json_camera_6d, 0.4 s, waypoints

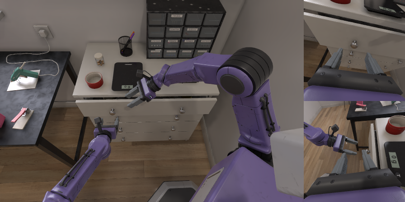R -101 -3 750, -79 50 36, -26 -80 54, 46. L -220 105 846, -5 -42 91, 100 -2 5, 69. Camera 854, 3 -57 -82
{"right": {"position": [-0.101, -0.003, 0.750], "rotation": [-0.555, -0.337, -0.761, -0.256, -0.801, 0.542], "gripper": 0.046}, "left": {"position": [-0.220, 0.105, 0.846], "rotation": [0.003, -0.909, -0.417, 0.999, -0.019, 0.049], "gripper": 0.069}}

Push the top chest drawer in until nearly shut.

{"right": {"position": [-0.101, -0.003, 0.751], "rotation": [-0.555, -0.337, -0.760, -0.256, -0.801, 0.542], "gripper": 0.046}, "left": {"position": [-0.220, 0.107, 0.845], "rotation": [0.003, -0.909, -0.416, 0.999, -0.017, 0.044], "gripper": 0.069}}
